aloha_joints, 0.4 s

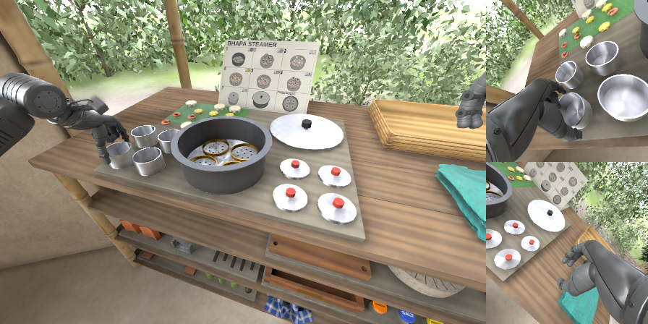R joints 131 65 -70 106 -90 103 -140, 456 -325 243, -1 0 -100, 100 0 -1, 33, tips 15 23 124, 23 71 125, 7 71 125, -10 40 66, -21 39 59. L joints 98 61 -66 82 72 -75 20, 627 409 62, 0 0 -100, -100 -2 0, 60, tips 15 4 124, 15 -98 125, 6 -43 75, -10 -40 66, -21 -39 60. Torso joints 154. Base. Camera 191 6 381, 77 6 -63, 6 -100 -1
[1.714, 1.062, -1.160, 1.428, 1.263, -1.306, 0.356, 0.63, 0.015, 0.004, 0.124, 0.015, -0.098, 0.125, 0.006, -0.043, 0.075, -0.010, -0.040, 0.066, -0.021, -0.039, 0.060, 2.288, 1.140, -1.226, 1.844, -1.565, 1.806, -2.449, 0.34, 0.015, 0.023, 0.124, 0.023, 0.071, 0.125, 0.007, 0.071, 0.125, -0.010, 0.040, 0.066, -0.021, 0.039, 0.059, 0.154, 0.000, 0.000, 0.000]

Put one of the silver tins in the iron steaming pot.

[1.715, 1.061, -1.160, 1.428, 1.263, -1.307, 0.356, 0.51, 0.015, -0.004, 0.124, 0.015, -0.091, 0.125, 0.006, -0.043, 0.075, -0.010, -0.041, 0.066, -0.022, -0.039, 0.060, 2.288, 1.140, -1.226, 1.844, -1.565, 1.806, -2.449, 0.35, 0.015, 0.022, 0.124, 0.023, 0.071, 0.125, 0.007, 0.071, 0.125, -0.010, 0.040, 0.067, -0.021, 0.039, 0.059, 0.154, 0.000, 0.000, 0.000]
